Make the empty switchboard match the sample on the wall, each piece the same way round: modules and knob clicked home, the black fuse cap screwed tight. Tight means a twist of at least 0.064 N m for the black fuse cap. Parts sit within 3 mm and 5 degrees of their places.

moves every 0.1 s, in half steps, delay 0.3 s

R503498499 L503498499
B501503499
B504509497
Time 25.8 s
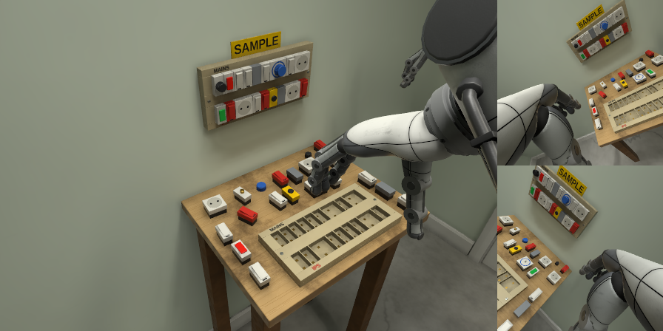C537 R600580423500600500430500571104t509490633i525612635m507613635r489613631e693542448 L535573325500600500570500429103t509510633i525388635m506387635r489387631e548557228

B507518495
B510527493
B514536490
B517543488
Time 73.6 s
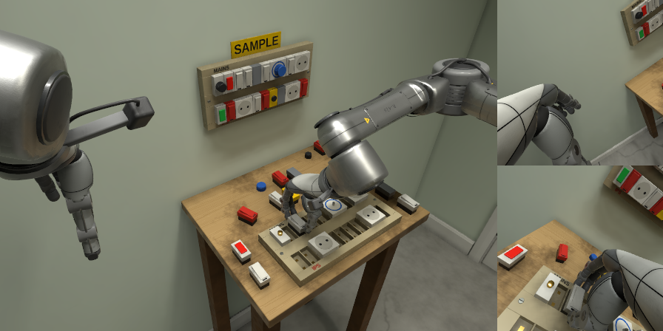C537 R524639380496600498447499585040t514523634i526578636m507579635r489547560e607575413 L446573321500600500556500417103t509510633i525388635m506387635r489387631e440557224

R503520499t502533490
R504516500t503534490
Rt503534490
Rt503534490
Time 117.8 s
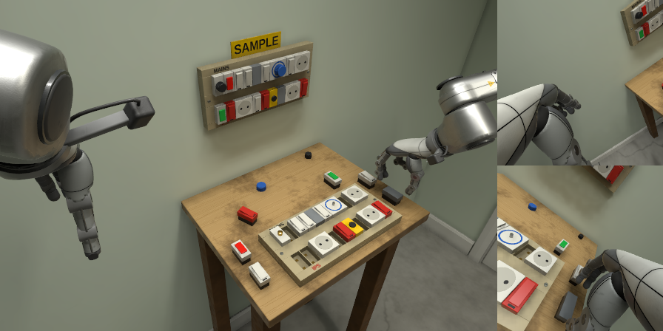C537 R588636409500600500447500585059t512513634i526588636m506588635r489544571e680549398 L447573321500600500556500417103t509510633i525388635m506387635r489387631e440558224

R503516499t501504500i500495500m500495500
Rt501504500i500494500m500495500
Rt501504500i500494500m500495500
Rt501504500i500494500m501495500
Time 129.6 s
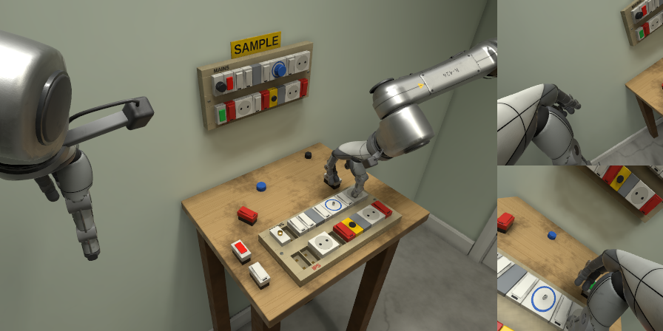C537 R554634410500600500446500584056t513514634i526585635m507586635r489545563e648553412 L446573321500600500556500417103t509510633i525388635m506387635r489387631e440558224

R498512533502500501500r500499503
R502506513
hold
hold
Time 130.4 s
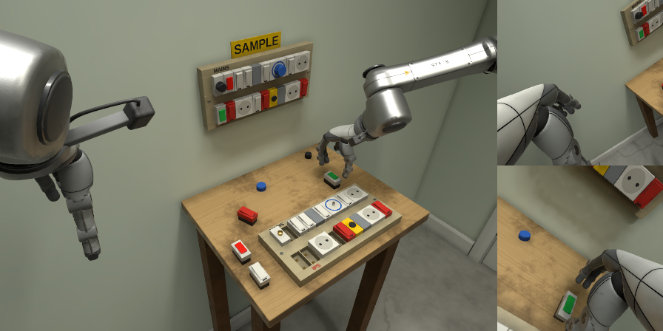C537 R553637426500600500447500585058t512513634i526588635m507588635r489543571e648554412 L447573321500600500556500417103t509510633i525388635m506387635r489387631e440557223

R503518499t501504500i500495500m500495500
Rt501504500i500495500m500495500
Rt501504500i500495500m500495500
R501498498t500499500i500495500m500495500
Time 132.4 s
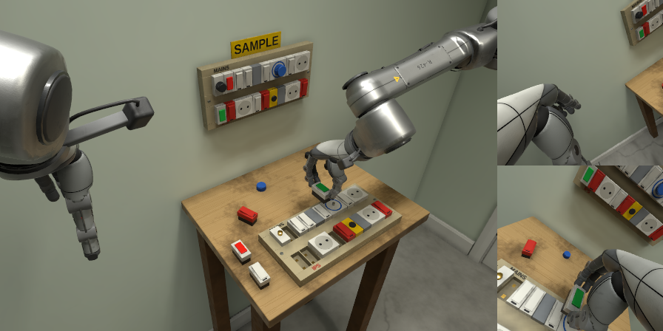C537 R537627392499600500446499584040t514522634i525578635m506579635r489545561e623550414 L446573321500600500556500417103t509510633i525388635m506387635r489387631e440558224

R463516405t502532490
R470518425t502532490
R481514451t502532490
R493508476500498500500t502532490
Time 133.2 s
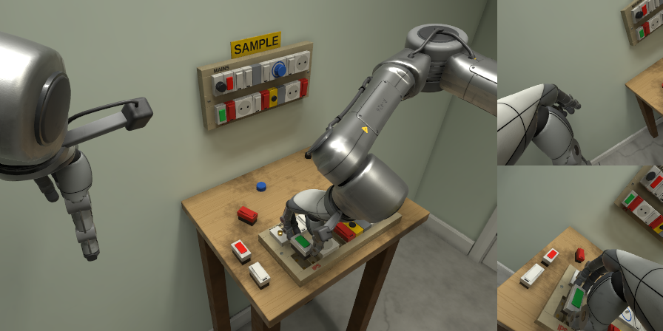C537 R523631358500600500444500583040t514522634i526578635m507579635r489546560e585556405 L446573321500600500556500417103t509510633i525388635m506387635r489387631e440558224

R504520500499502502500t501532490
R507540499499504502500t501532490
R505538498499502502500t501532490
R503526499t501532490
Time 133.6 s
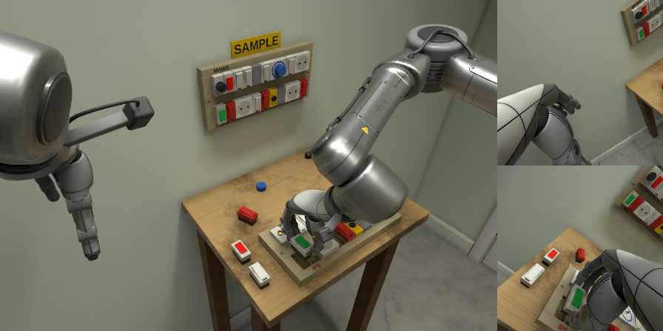C537 R523631358500600500444500583040t514522634i526578635m507579635r489546560e585557405 L446573321500600500556500417103t509510633i525388635m506387635r489387631e440558224

R503522499t501532490
R504522500t501532490
R504522500t501532491
R503524499t501532491
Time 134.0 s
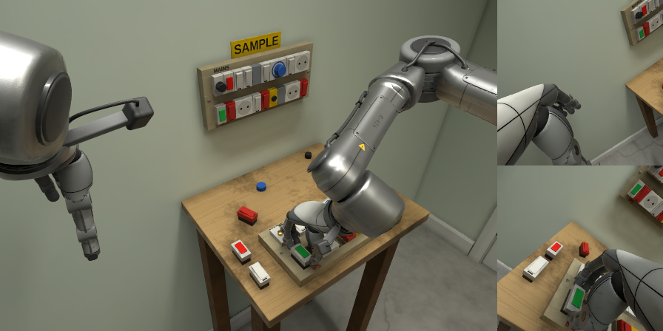C537 R523639358499600499445500584040t514522634i526578635m507579635r489546560e584562405 L446573321500600500556500417103t509510633i525388635m506387635r489387631e440558224

R503524499t503532490
Rt503532490
Rt503532490
Rt503532490
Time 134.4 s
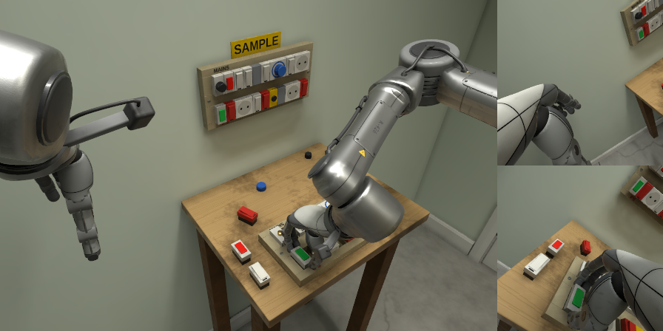C537 R523642358499600500445499584040t514522634i526578635m507578635r489546560e584564405 L447573321500600500556500417103t509510633i525388635m506387635r489387631e440558224

R503516499t502525494i498488498m500489497
R503508499t501509499i499496499m500496499
R504502500t500499500i500501500m500501500
R504500500
R503496499i500501500m500501500
R503480499t500499500m500502500
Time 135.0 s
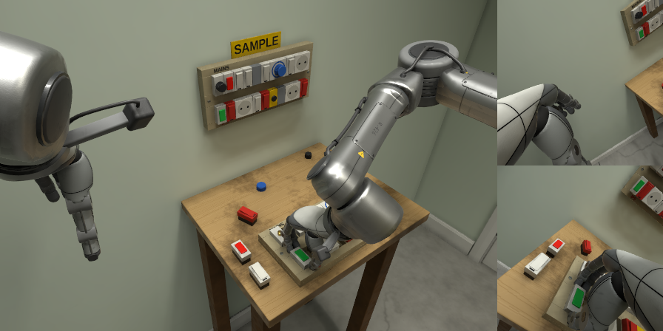C537 R523642358499600500445500584041t514521634i526579635m507579635r489546560e584564405 L446573321500600500556500417103t509510633i525388635m506387635r489387631e440558224

R495462502t500498500i500503500m500503500
R466456509t499494500i500506500m500506500r500499503
R435464515t499494500i500507500m500507500r500498506
R420478518r500497507
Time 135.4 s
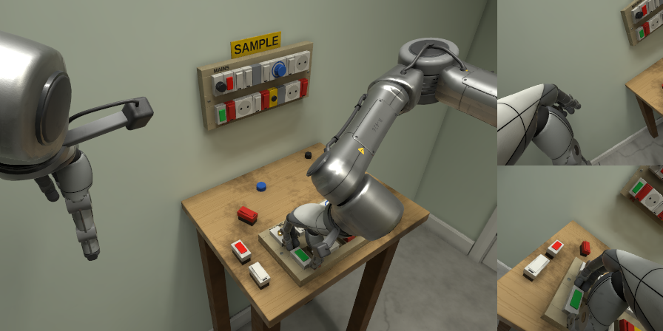C537 R523639358499600500445500584045t514519634i526580635m507581635r489546560e584563405 L446573321500600500556500417103t509510633i525388635m506387635r489387631e440558224

R415492518r500499506
R414504520500498500500r500500505
R419514520502498501500r500500503
R438516514r500500502
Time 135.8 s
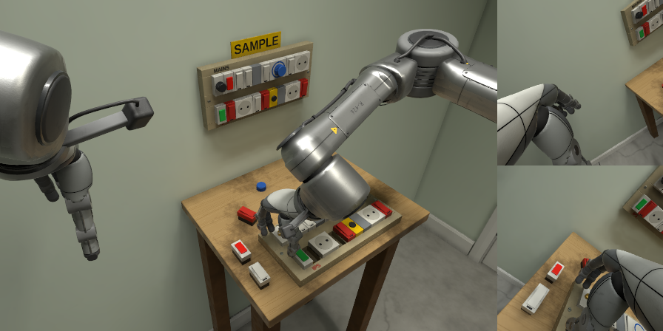C537 R508633362500600499445500584058t513514634i526587635m507588635r489543567e580558402 L446573321500600500556500417103t509510633i525388635m506387635r489387631e440557224

R459514510
R479508505
hold
hold
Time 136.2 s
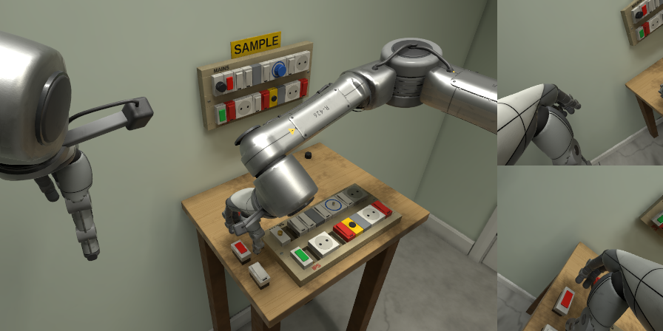C537 R492636365501600500445501583059t512513634i526588635m507588635r489544571e572560398 L446573321500600500556500417103t509510633i525388635m506387635r489387631e440557224

hold
R504522500t500502500i500498500m500499500
R505542498t501505500i500495500m500496500
R505536498
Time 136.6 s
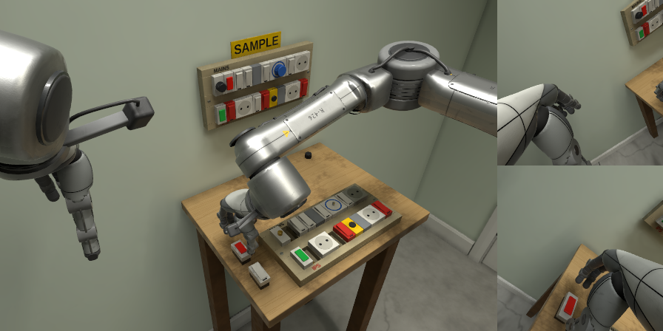C537 R491636366500600500445500583059t512513634i526588635m507588635r489544571e571561397 L447573321500600500556500417103t509510633i525388635m506387635r489387631e440557224

R503518499t501505500i500495500m500495500
Ri500495500m500496500
Rt501503500i500495500m500496500
Rt500503500i500496500m500496500
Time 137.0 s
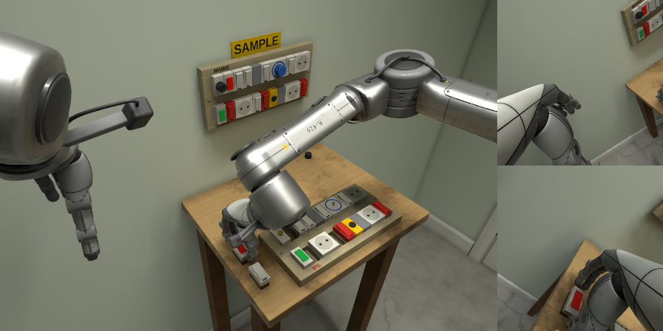C537 R491643366500600500445500583050t513517634i526583635m507584635r489544571e570565396 L446573321500600500556500417103t509510633i525388635m506387635r489387631e440557224

Rt500499500i500501500m500496500
R503494499m500496500
R504486500t500507500i499496500m500498500
R510466503t502521497i499490499m500494498r500500497
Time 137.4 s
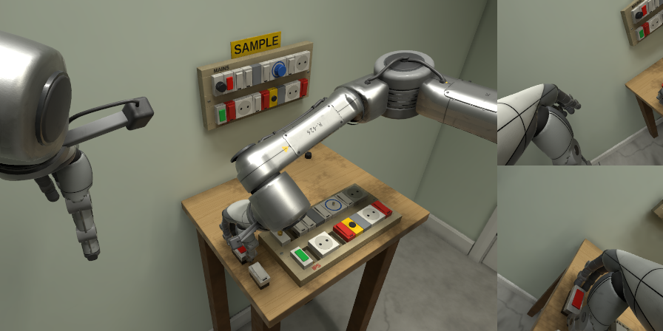C537 R491644366500600500445500583044t513519634i526579635m507580635r489544571e570566396 L446573321500600500556500417103t509510633i525388635m506387635r489387631e440557224

R520446506t503532492i498484497m500488496
R546438516t503532491i498484496m499485495r500500497
R575444529t503533490i498481495m499483494r500500497e564464537
R594466537t503532490r500500497e583480545
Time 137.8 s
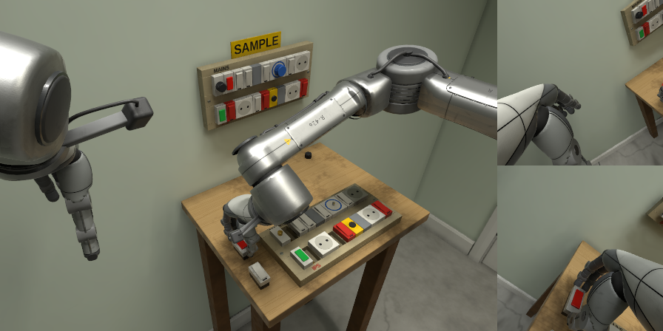C537 R492639366500600500445500583041t514521634i526578636m507579635r489544569e571563397 L446573321500600500556500417103t509510633i525388635m506387635r489387631e440557224

R598492537t503532490r500500497
R581506530t503532490r500501497
R555508520t503532490r500501497
R528506511t503532490r500501497
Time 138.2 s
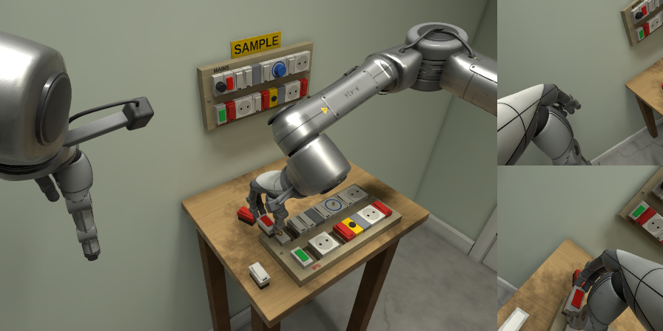C537 R508629373499600500445499583040t514522634i525578636m507578635r489544566e585556405 L447573321500600500556500417103t509510633i525388635m506387635r489387631e440558224

Rt503532490
Rt502532490r500501498
Rt502532490
Rt502532490r500501499
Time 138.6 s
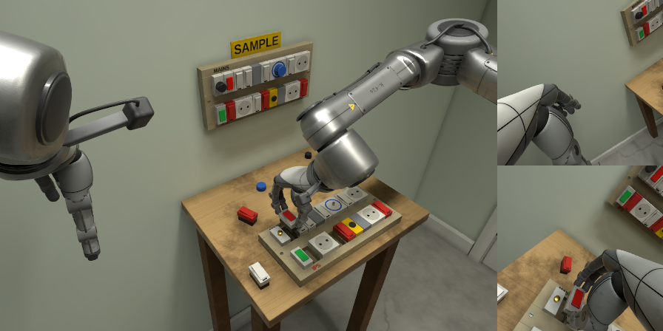C537 R518631377499600500445500583040t514522634i525578636m507578635r489545562e596555409 L446573321500600500556500417103t509510633i525388635m506387635r489387631e440558224

R504502500495500504500t502532490
R506504501493500510500t502532490
R508504502493502512500t502532490
R506508501494502511500t502532490
R503520499t502532490
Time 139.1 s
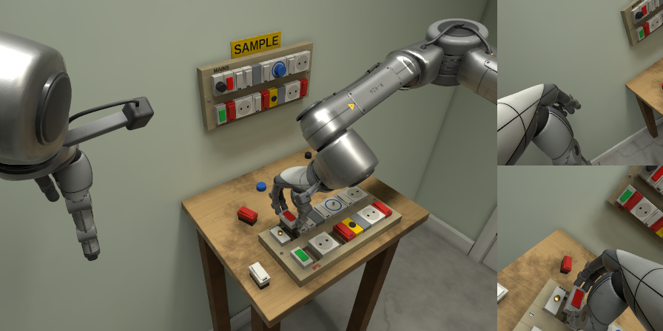C537 R518631377499600499445500583040t514522634i525578636m507578635r489546560e597556410 L446573321500600500556500417103t509510633i525388635m506387635r489387631e440558224

R503530499499500502500t502532490
R503530499t502532490
R503524499t502532490
R503520499t502532490
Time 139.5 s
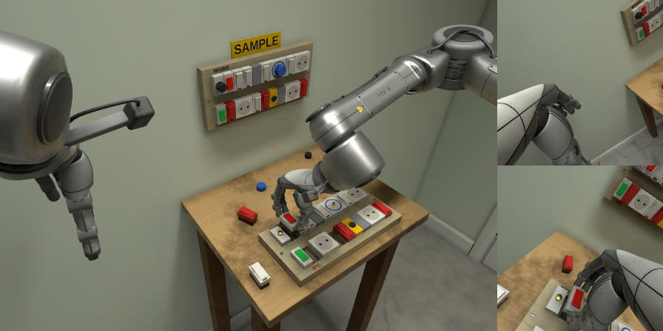C537 R518634377492600495445500584040t514522634i525578636m507578635r489546560e601559411 L447573321500600500556500417103t509510633i525388635m506387635r489387631e440558224

R504522500t502533491
R503526499t502533491
R503526499t502533491
Rt503533490i498482496
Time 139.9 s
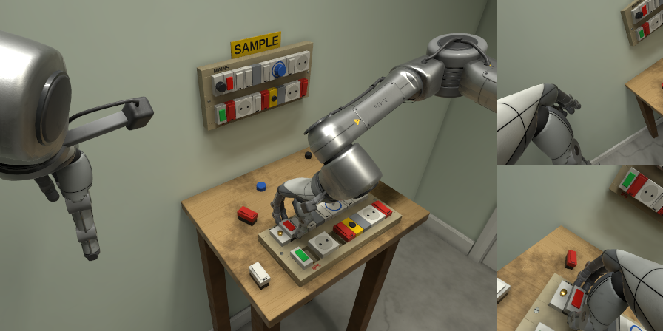C537 R518640377492600495445500584040t514522634i525578635m507578635r489546560e600563411 L447573321500600500556500417103t509510633i525388635m506387635r489387631e440558224

R504518500t503534490
Rt503534490
Rt503534490
R504516500t502526494i499487497m500488497
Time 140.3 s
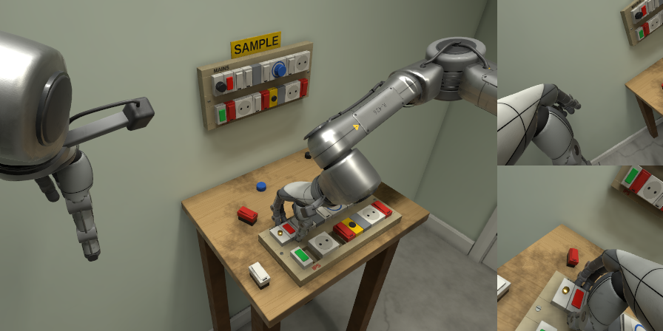C537 R518641377491599495445499584040t514521634i525577635m507577634r489546560e600564411 L447573321500600500556500417103t509510633i525388635m506387635r489387631e440558224

R504508500t501509498i500496499m500496499
R504500500t500499500i500501500m499500500
R504498500m499500500
R503496499500498500500i500501500m500501500
R496480503501490498500t500501500
R485462510504480497500t500498500i500503500m500503500
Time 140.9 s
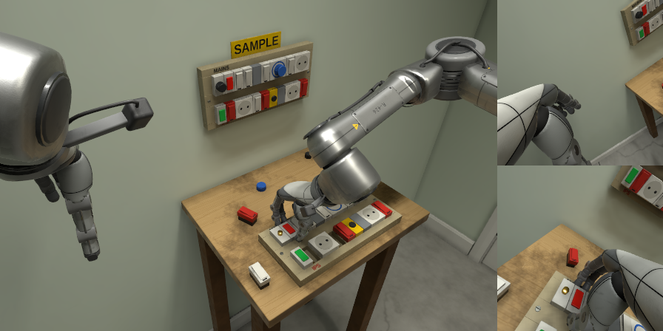C537 R518641377492600495445500584043t513519634i526578635m507579634r489546560e600564411 L446573321500600500556500417103t509510633i525388635m506387635r489387631e440558224

R459456530505474496500t499495500i500507500m500507500r500499503
R432462545505472496500t499494500i500508500m500508500r500498506
R419484554505470496500t499496500m500505501r500498508
R421506555505470496500t500499500m500502501r500499506
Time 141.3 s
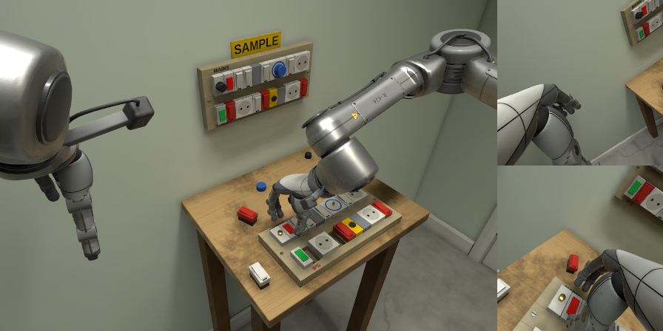C537 R515636379494600496437500578047t513518634i526581635m507581635r489546560e601561412 L447573321500600500556500417103t509510633i525388635m506387635r489387631e440558224

R438516544505474498500r500499505
R459516530504478500500m500501500
R481508515
R498502504502496501500
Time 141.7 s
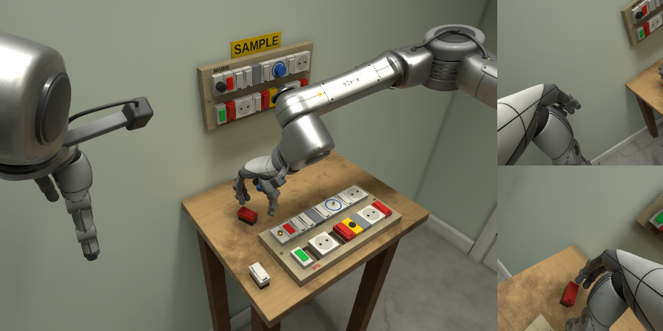C537 R497635391500600499420501560059t512513634i526588635m507588636r489544569e595559409 L446573321500600500556500417103t509510633i525388635m506387635r489387631e440558224

hold
R503498499
R500502500t500502500i500498500m500498500
R500522500t501505500i500495500m500495500
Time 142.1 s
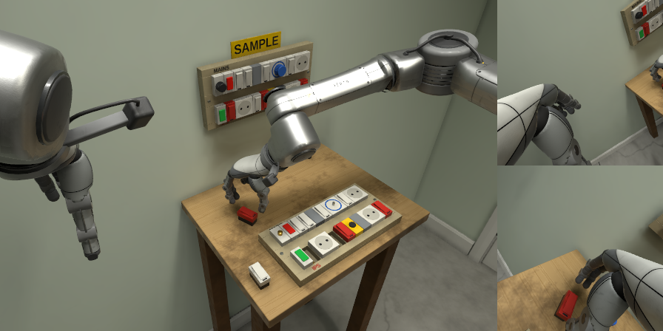C537 R495637393501600500417500556059t512513634i526588635m507588635r489543571e594560409 L447573321500600500556500417103t509510633i525388635m506387635r489387631e440558224

R502540501t501505500i500495500m500495500
R504534502t501505500i500495500m500495500
R504518500t501504500i500495500m500495500
Rt501504500i500495500m500495500
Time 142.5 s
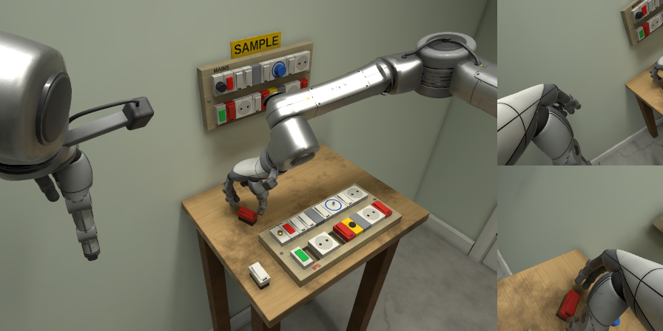C537 R494640393500600500417500556053t513516634i526584635m507585635r489543571e594561409 L446573321500600500556500417103t509510633i525388635m506387635r489387631e440558224

Rt501504500i500495500m500495500
Rt500501500i499500500m500499500
Rt501513498i499495499m500495498r500500499
R503494499t502525494i499489497m500489496r500500497
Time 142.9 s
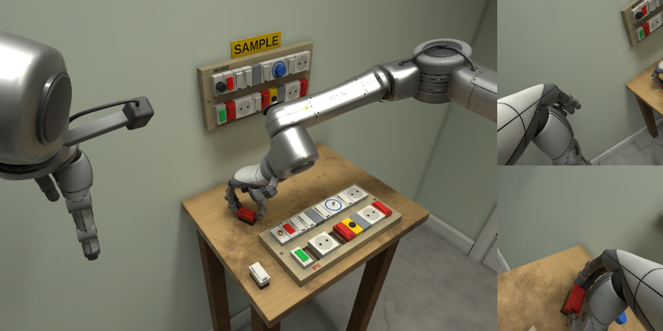C537 R494644393500600500417500556044t513520634i526579635m507580636r489543571e593564409 L446573321500600500556500417103t509510633i525388635m506387635r489387631e440558224

R503488499500502500500t503533490i499484496m500485494
R504468497500508500500t503531491m499485495r500500497
R511448492500514500500t503532491i498483496m499483495r500500497
R530438473500516500500t503532491r500500497
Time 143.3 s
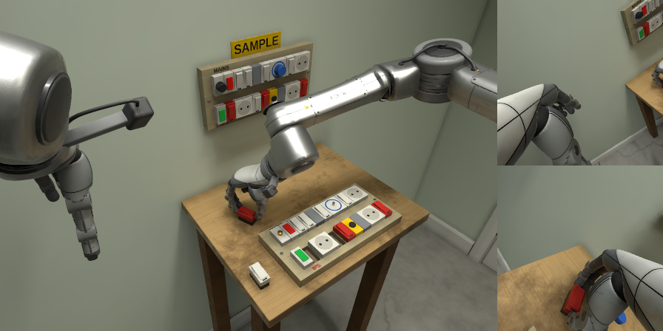C537 R494643393500600500417500556041t514522634i526578635m507579635r489543569e593564409 L446573321500600500556500417103t509510633i525388635m506387635r489387631e440558224

R550440454500518500500t503532490r500500497
R563452441500518500500t503533490r500501497
R571468436500518500500t503533490r500501497
R573486432499518497500t503533490
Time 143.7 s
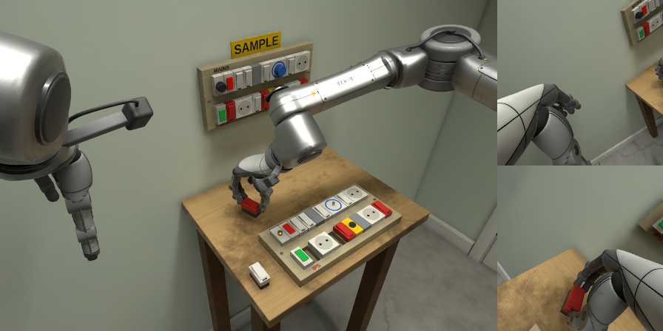C537 R499632389500600500423500564040t514522634i526578635m507578635r489543565e594558409 L446573321500600500556500417103t509510633i525388635m506387635r489387631e440558224

R574498431499518497500t503533490r500501498
R575510432499518497500t503533490
R572518434499518497500t503533490r500501499
R558520447499516497500t503533490r499502499
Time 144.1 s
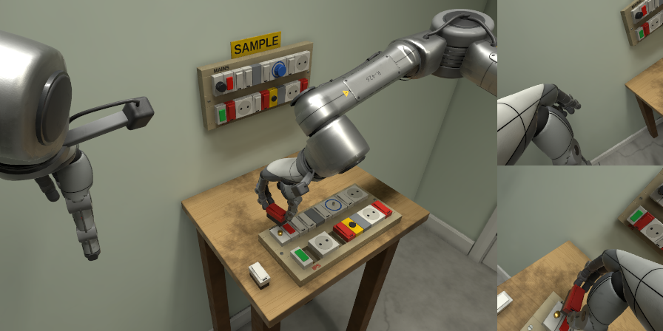C537 R515627373499600500434499575040t514522634i526578635m507578635r489544562e596551409 L446573321500600500556500417103t509510633i525388635m506387635r489387631e440558224

R540516464501512498500t503533490
R521510482t503533490
R509504491499502497500t503533490
Rt503533490
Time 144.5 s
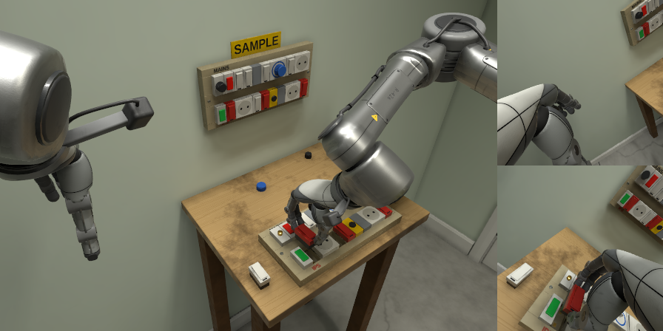C537 R526630363499600500443499582040t514522634i526578635m507578635r489546560e593552408 L446573321500600500556500417103t509510633i525388635m506387635r489387631e440558224

Rt503533490
R503502499t502533490
R504522500499502502500t502533490
R509540500498502504500t502533490
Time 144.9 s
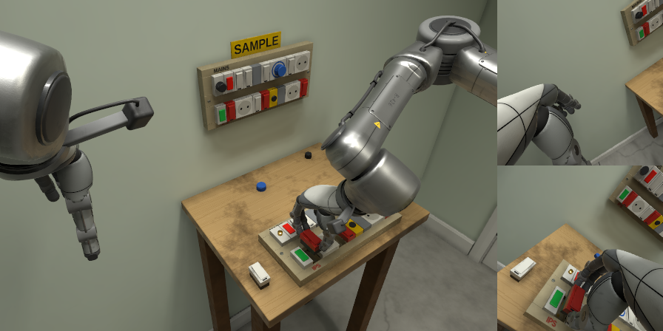C537 R528631362500600500444500583040t514522634i526578635m507578635r488547560e591553407 L446573321500600500556500417103t509510633i525388635m506387635r489387631e440558224

R507538499t502533490
R504528500t502533490
R503522499t502533490
R504528500t502533490m499485495
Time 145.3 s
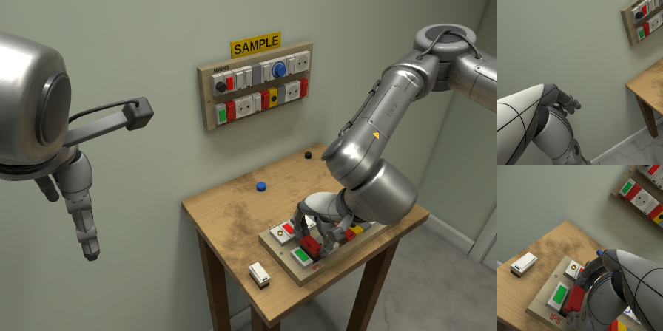C537 R529637362499600499445500584040t514522634i526578635m507578635r488547560e591557408 L446573321500600500556500417103t509510633i525388635m506387635r489387631e440558224

R504534502t503532490m499484495
R506540501t503532490
R506538501t503533491
Rt503532491
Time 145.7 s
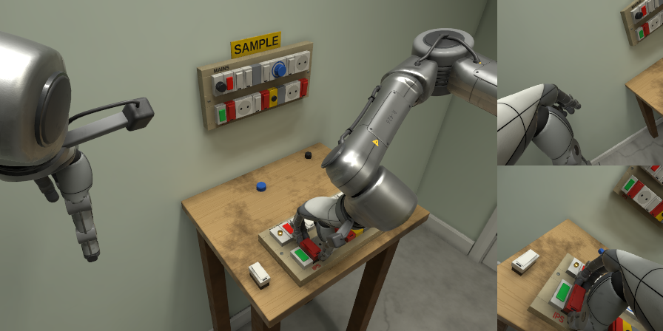C537 R528639361498600500445499584040t514522633i526578635m507578634r488547560e590559408 L447573320500600500556500417103t509510633i525388635m506387635r489387631e440558224

Rt503532491
Rt503532491
Rt503532491
R504518500t503532491
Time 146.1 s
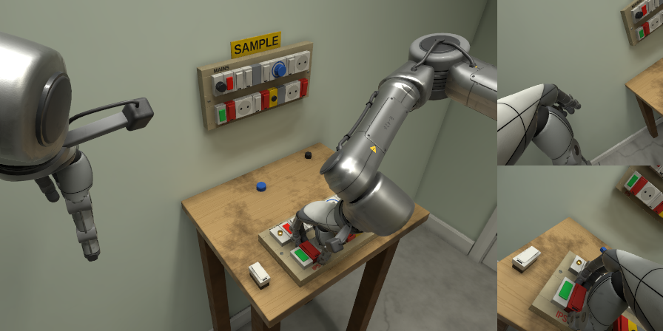C537 R528642362498600500445499584040t514522633i526578635m507578635r488547560e590562407 L447573321500600500556500417103t509510633i525388635m506387635r489387631e440558224

R503518499t503532491
R503522499t503532491
R503524499t503532491
Rt503532491
Rt503532491
Rt503532491
Rt503532491
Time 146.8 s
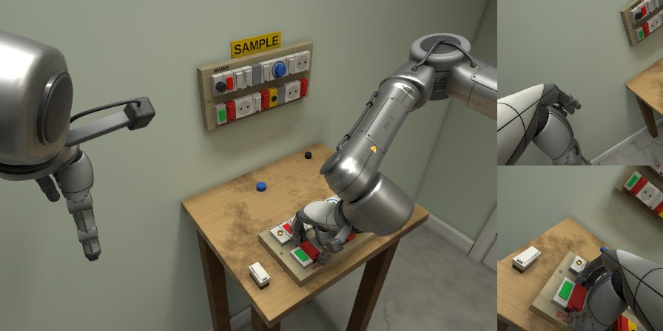C537 R528642362498600500445499583040t514522633i526578635m506578635r488547560e589562407 L447573321500600500556500417103t509510633i525388635m506387635r489387631e440558224

Rt502525495i499488498m500488497
R503512499t501508499i500496499m500496499
R502500501t500499500i500501500m500501500
R503498499
R503498499i500501500m500502500
R503496499500500500500t500501500i500501500m500502500
R503496499501500498500t500498500i500503500m500504500
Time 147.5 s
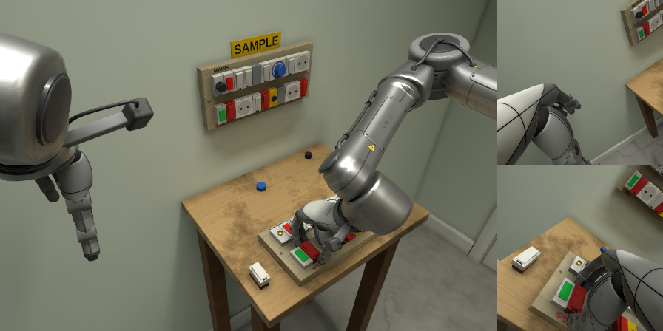C537 R528641362498600499445500584043t513519634i526579635m506578635r488547560e589561407 L446573321500600500556500417103t509510633i525388635m506387635r489387631e440558224

R503494499501498498500t499497500i500505500m500505500
R503494499501498498500i500503500m500503500
Rr500498504
Rr501497507
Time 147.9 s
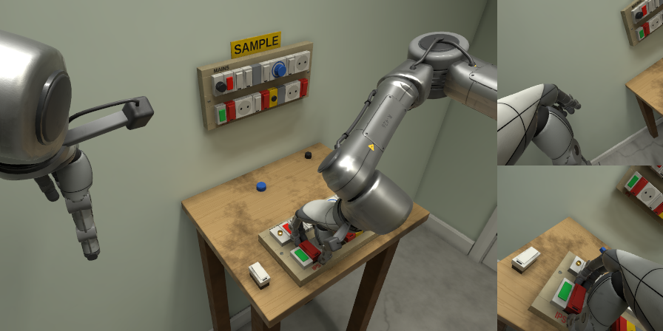C537 R528641362499600500445500583047t513518633i526581635m506582635r488547560e589561407 L446573321500600500556500417103t509510633i525388635m506387635r489387631e440558224

Rt500501500i500501500r501497507
Rm500501500r500499506
Rt500502501i500499501m500499501r500500505
Rt501505501i500495501m500496501
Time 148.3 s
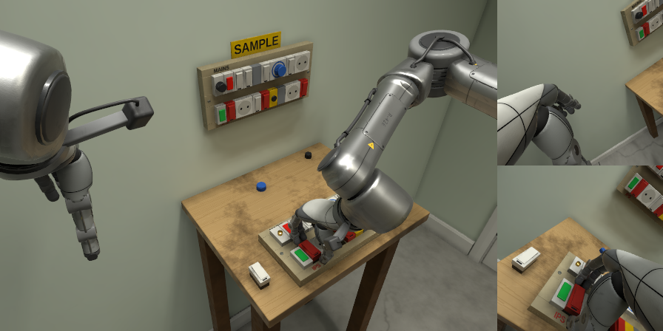C537 R528640362500600500444500583051t513516633i526584635m506584635r489544565e589560407 L446573321500600500556500417103t509510633i525388635m506387635r489387631e440558224

Ri500495500
Rt501505500i500494500m500495500
Rt500500499i500498500m500494500
Rt500507499i499496499m500496499
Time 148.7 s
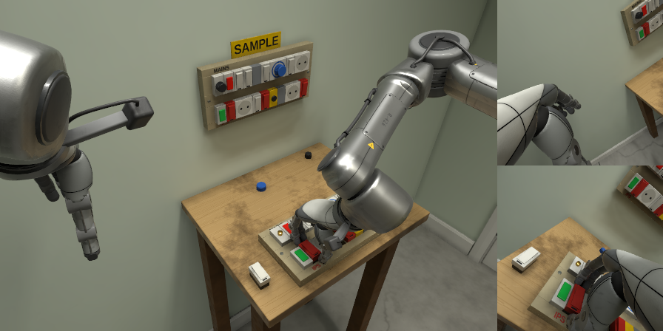C537 R528640362500600500444500583046t513520634i526581636m506582636r489544571e589560407 L446573321500600500556500417103t509510633i525388635m506387635r489387631e440558224

Rt502520496i499490498m500492497r500500497
Rt503532492i498485497m500487495
Rt503533490i498484496m500485494r500500497
Rt503534490i498482496m499483495r500500497
Rt503533490r500500497
Rt503533490r500500497
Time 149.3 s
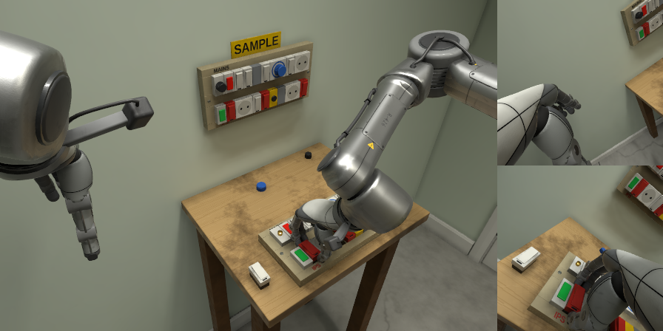C537 R528640362500600500444500583041t514522634i526579636m507579635r489544569e589560407 L446573321500600500556500417103t509510633i525388635m506387635r489387631e440558224

Rt503533489m500483494r500501497
Rt503533490r500501497
Rt503533490r500501497
R501506498t503533490r500501497
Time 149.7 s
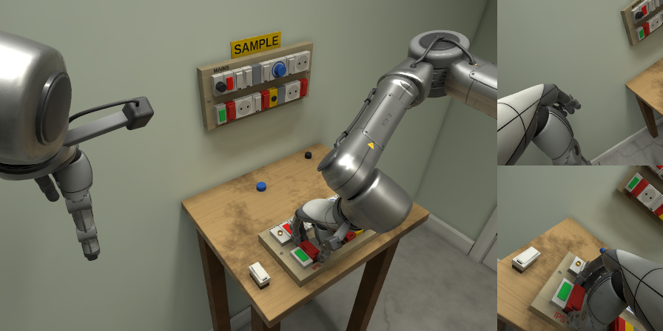C537 R528640362500600500444500583040t514522634i526579636m506579636r489544565e589560407 L446573321500600500556500417103t509510633i525388635m506387635r489387631e440558224

R501512498t503533489
R503518499t503533490r500501499
R503522499t503533490
Rt503533490
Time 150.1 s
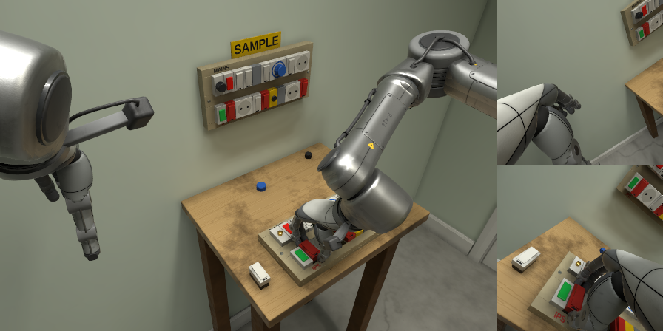C537 R528641362500600500445500583040t514522634i526578636m507578635r489545561e589560407 L447573321500600500556500417103t509510633i525388635m506387635r489387631e440558224

Rt503534490m499484495
Rt503534490
Rt503534490
Rt502526493i499487497m500488496
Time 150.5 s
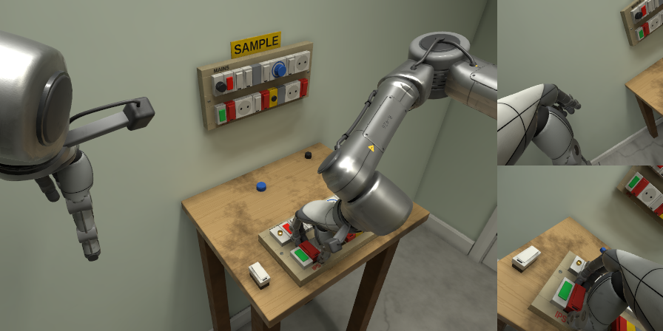C537 R528641362500600500444499583040t514522634i526578635m507578635r489546560e589561407 L447573321500600500556500417103t509510633i525388635m506387635r489387631e440558224

R503508499t501509499i500496499m500496499
R503500499t500499500i500501500m500501500
R503498499
Ri500501500
Rt500500499i500501500m500501500
R504498497t500498500i500503500m500503500
R503494499t499494500i500507500m500507500r500499503
